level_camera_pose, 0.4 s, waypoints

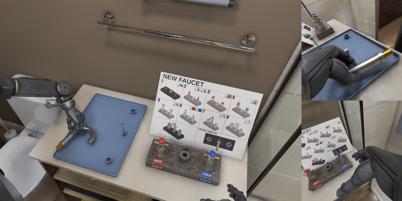R 190 625 240, -44 66 61, 88 18 44, 81, tips 13 -10 103, 18 89 104, 3 90 105, -11 90 102, -24 88 86. L -340 847 605, -18 92 -34, -88 0 47, 18, tips 13 -21 104, 20 -51 106, 5 -51 105, -8 -34 48, -18 -34 43. Base. Camera 885, 1 72 69, 100 -1 0
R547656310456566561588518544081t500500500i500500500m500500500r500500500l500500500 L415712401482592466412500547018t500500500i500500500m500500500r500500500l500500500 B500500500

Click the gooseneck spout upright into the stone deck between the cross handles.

R548656310 L419692399496597476418511556004t501482495i498511496m500509495
